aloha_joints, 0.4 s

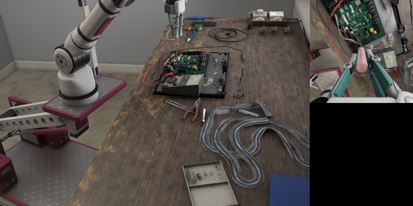R joints 3 44 89 101 -46 82 -166, 611 372 221, 2 -1 -100, 99 -16 2, 19. Torso joints 296. Camera 1352 -967 795, -47 71 -52, 86 51 -7
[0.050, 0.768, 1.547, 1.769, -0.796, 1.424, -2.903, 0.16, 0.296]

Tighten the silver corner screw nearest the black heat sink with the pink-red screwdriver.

[0.079, 0.768, 1.554, 1.806, -0.800, 1.402, -2.898, 0.08, 0.296]
